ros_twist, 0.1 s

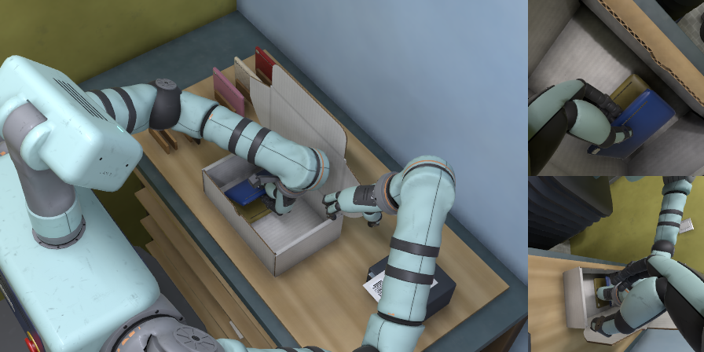R 447 -111 251, 20 19 -96, -62 78 3, 51, tips 13 8 105, 18 72 106, 3 71 105. L 440 133 61, 0 86 -50, -1 50 86, 7, tips 13 -28 105, 18 -48 106, 3 -48 106. Base. Camera -113 -625 1334, 36 49 -79, 81 -58 1

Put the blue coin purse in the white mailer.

right_twist: {linear: {x: 0.000, y: 0.000, z: 0.000}, angular: {x: 0.00, y: 0.00, z: 0.00}}
right_gripper: {position: 0.052}
right_thumb: {thumb_x: 0.000, thumb_y: 0.000, thumb_z: 0.000}
right_index: {index_x: 0.000, index_y: 0.000, index_z: 0.000}
right_middle: {middle_x: 0.000, middle_y: 0.000, middle_z: 0.000}
left_twist: {linear: {x: 0.005, y: -0.005, z: -0.014}, angular: {x: 0.00, y: 0.00, z: 0.00}}
left_gripper: {position: 0.008}
left_thumb: {thumb_x: 0.010, thumb_y: 0.012, thumb_z: 0.000}
left_index: {index_x: 0.001, index_y: -0.021, index_z: 0.000}
left_middle: {middle_x: 0.000, middle_y: -0.020, middle_z: 0.000}
cmd_vel: {linear: {x: 0.000, y: 0.000}, angular: {z: 0.00}}
